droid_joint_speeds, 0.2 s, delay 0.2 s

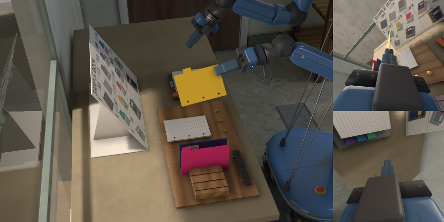R joints -5 7 110 0 -77 -86, 603 -168 108, 64 6 -76, 77 0 64, 0. L joints -7 -8 127 -16 -44 -38, 576 202 229, 97 8 -23, -13 -62 -77, 0. Torso joints 658. Base. Camera 877 1412 1109, -8 -76 -64, -99 14 -5

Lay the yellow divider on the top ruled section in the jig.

[0.00, 0.00, 0.00, 0.00, 0.00, 0.00, 1.00, -0.77, 0.03, -0.50, -1.42, -0.04, 0.79, 0.99, 0.000, 0.000, 0.000, 0.00]
